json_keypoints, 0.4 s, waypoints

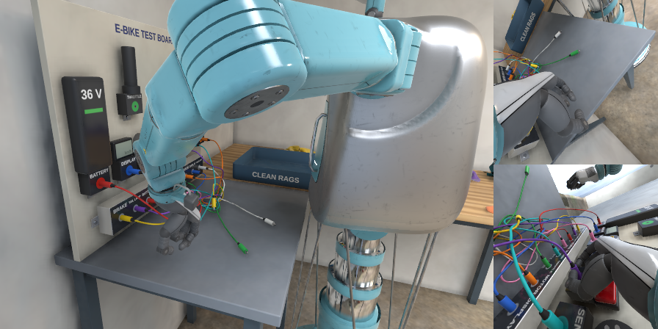R 589 -81 172, 40 2 -92, -6 100 0, 1, tips 19 35 106, 18 58 108, 7 46 62. L 389 313 80, 18 28 -94, 13 94 31, 13, tips 18 -28 106, 18 -66 108, 6 -44 74. Base. Camera 119 744 429, 27 -92 -30, -96 -29 4
{"right": {"points": [540.6, -83.6, 281.9, 589.3, -91.6, 172.0, 588.1, -70.6, 172.0], "thumb": [19.1, 35.5, 106.3], "index": [18.4, 57.6, 107.6], "middle": [6.6, 45.5, 62.0]}, "left": {"points": [366.7, 279.1, 193.1, 391.0, 328.4, 85.3, 386.6, 297.8, 75.2], "thumb": [17.6, -27.5, 106.5], "index": [17.6, -66.4, 107.7], "middle": [6.4, -43.7, 74.4]}, "base": [0.0, 0.0, 0.000]}

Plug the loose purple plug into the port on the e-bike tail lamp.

{"right": {"points": [540.5, -83.6, 281.8, 589.0, -93.7, 171.8, 587.6, -68.7, 171.8], "thumb": [19.7, 32.1, 106.3], "index": [18.3, 60.6, 107.4], "middle": [6.6, 45.5, 61.6]}, "left": {"points": [366.5, 278.9, 193.3, 390.8, 328.1, 85.4, 386.5, 297.8, 75.4], "thumb": [17.6, -27.9, 106.3], "index": [17.7, -66.6, 107.5], "middle": [6.4, -43.8, 74.5]}, "base": [-0.2, 0.0, 0.000]}
